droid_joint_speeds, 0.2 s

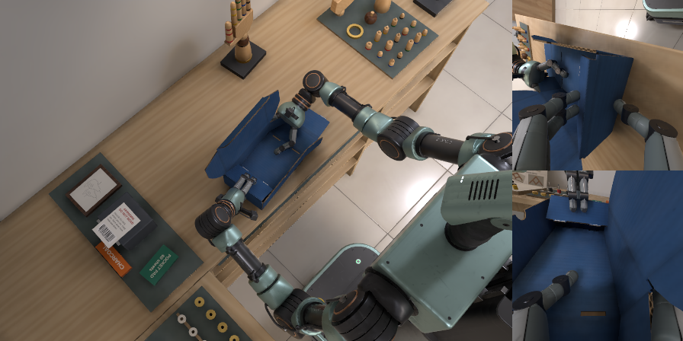R joints 38 2 43 66 -89 -21, 592 -43 21, -2 90 -43, 98 11 18, 58, tips 0 -37 145, 12 40 146, -12 38 147. L joints 14 8 98 50 -93 -64, 524 123 49, 20 -67 -71, -18 69 -70, 47, tips 0 32 145, 12 -32 146, -12 -34 147. Torso joints 682. Base. Camera 158 432 1402, 27 -26 -93, -71 -71 -1

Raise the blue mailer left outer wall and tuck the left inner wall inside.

[0.00, 0.00, 0.01, 0.00, 0.00, 0.00, 0.52, 0.000, 0.000, 0.000, 0.000, 0.000, 0.000, 0.000, 0.000, 0.000, 0.32, -0.27, -0.18, -0.59, -0.56, -0.24, 0.62, 0.000, 0.005, -0.002, 0.000, 0.000, 0.000, 0.000, 0.000, 0.000, 0.000, 0.000, 0.000, 0.00]
